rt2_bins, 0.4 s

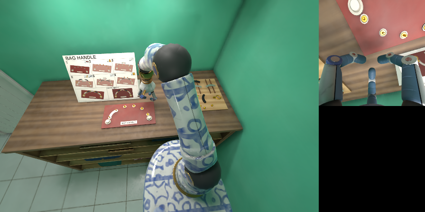R 523 161 67, -1 0 -100, 77 63 0, 30, tips 0 -23 132, 19 11 133, -20 12 133. Base. Head -6 56. Camera 11 144 710, 56 -6 -82, -10 -99 0

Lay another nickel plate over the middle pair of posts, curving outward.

0 147 51 128 128 128 97 201 128 128 128 128 128 128 128 128 128 128 128 128 128 128
